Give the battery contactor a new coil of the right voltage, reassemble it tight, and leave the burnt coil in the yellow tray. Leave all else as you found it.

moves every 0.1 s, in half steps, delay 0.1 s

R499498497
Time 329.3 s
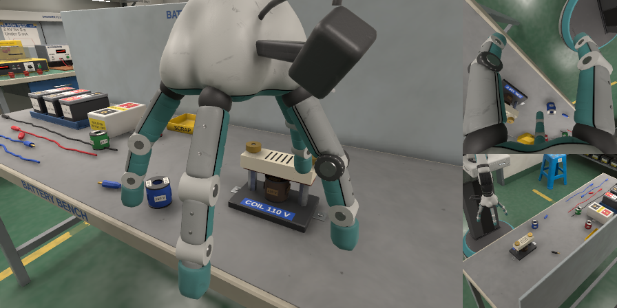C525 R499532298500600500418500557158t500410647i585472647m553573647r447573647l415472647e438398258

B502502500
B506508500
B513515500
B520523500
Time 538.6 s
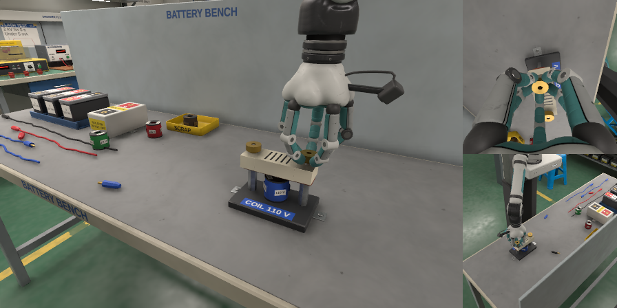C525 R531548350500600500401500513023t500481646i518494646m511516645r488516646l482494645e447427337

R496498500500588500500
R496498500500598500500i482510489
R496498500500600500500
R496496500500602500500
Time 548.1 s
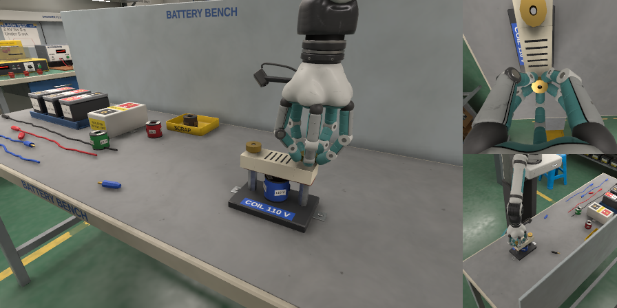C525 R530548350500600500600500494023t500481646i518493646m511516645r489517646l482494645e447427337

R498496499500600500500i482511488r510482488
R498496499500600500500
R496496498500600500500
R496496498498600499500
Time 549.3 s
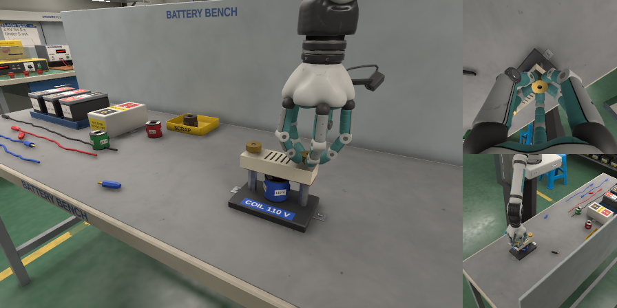C525 R531548350500600500426500432023t500481646i518494646m511516645r488517646l482494645e447427337

R497496501500538500500
Rt500511494i485510490m493487492r509484490l515505492
Rt500508495i488509492m495490494r507487492l512504494
hold
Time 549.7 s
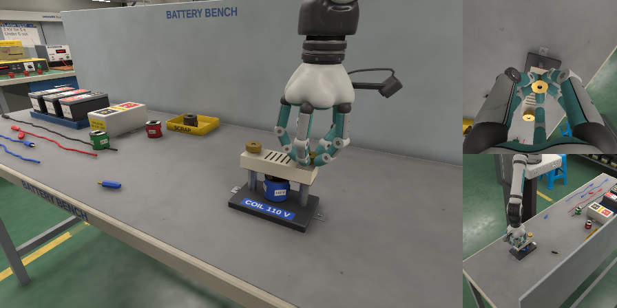C525 R531548350500600500407500464024t500480646i518494646m511516646r488517646l481494646e447427337

Rt500504498i494505496m497495497r504493496l506502497
R496496500500498500500t500500501i499500500m499500500r500499500l501500500
R496496500500496500500i500499500m499500500r499500500l499500500
R498498499500496500500t500500499m500500499
R498498499500478500500t500500499i500500499m500500499r500500499l499500499
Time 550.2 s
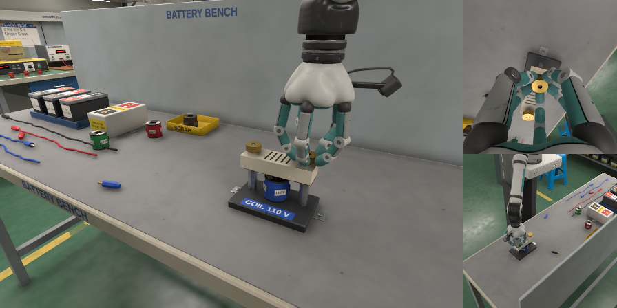C525 R530547350500600500408500462027t500479647i520493647m512517646r487518647l480493646e447427337

R496498500500448500500t500499499i501500499m501500499r500501499
R496498500500422500500t500495500i505499500m503503500r498504500l495499500
R498498499501406498500t500493500i508498500m505505501r497505501l494498501
R498498499501400498500i507498500m505505501
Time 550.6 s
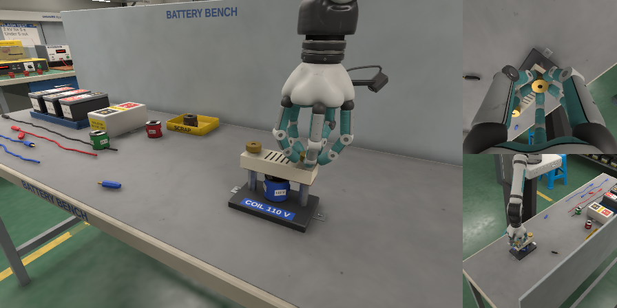C525 R530548350499600500433499426032t500476646i522493646m513519646r486520646l478493646e447427337

R498496499500398500500t500497500i504499500m503503500r498502500
R498496499500398500500i501500500m501501500
R498498499500398500500l499500500
R496498498500398500500
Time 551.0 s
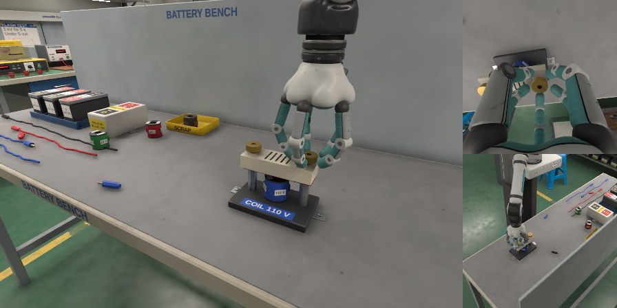C525 R531548350500600500505500400041t500471646i527491646m517523646r484523646l474491646e447427337

R496498500500396500500
R497498501500396500500
R497496501500398500500
R498496499500398500500
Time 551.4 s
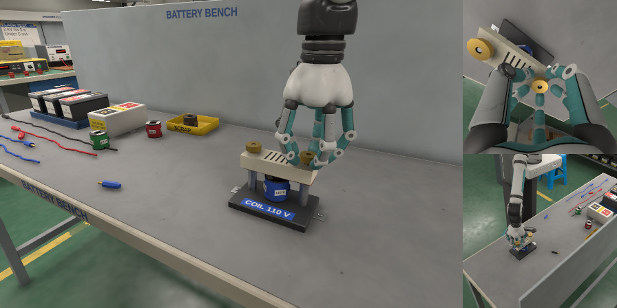C525 R530548350500600500574500433041t500471646i527491646m517523646r483523646l473492646e447427338

R498498499500398500500
R496498498500398500500
R496498498500398500500
R498498499500398500500
